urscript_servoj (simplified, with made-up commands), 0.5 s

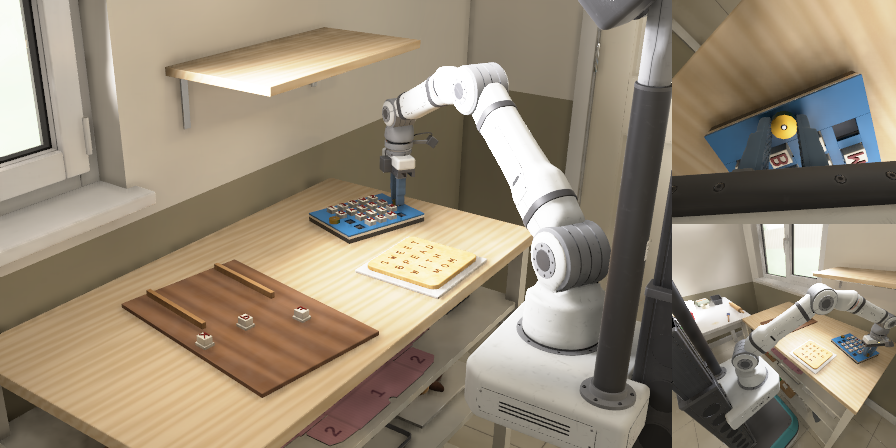R joints 32 50 68 0 63 96, 629 -357 39, -1 1 -100, -79 61 2, 24. Torso joints 405. Base. Camera -370 1370 834, 52 -76 -40, -82 -57 0
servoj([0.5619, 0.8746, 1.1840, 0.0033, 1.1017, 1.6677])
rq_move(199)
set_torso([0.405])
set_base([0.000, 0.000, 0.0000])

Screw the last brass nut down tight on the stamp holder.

servoj([0.5619, 0.8748, 1.1842, 0.0036, 1.1010, 1.6838])
rq_move(164)
